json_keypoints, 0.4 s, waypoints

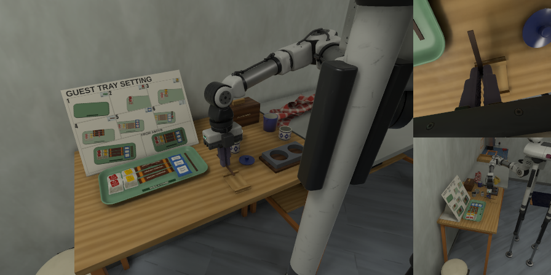R 476 235 53, -8 -5 -100, 26 -96 3, 6. Base. Camera -126 359 523, 85 -10 -52, -14 -99 -5
{"arm": {"points": [485.3, 241.2, 172.8, 472.7, 247.1, 52.9, 479.5, 222.0, 53.8]}, "base": [0.0, 0.0, 0.000]}

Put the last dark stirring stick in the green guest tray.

{"arm": {"points": [556.2, 335.8, 170.6, 551.5, 330.3, 50.1, 558.9, 306.2, 53.6]}, "base": [-0.1, 0.0, 0.000]}
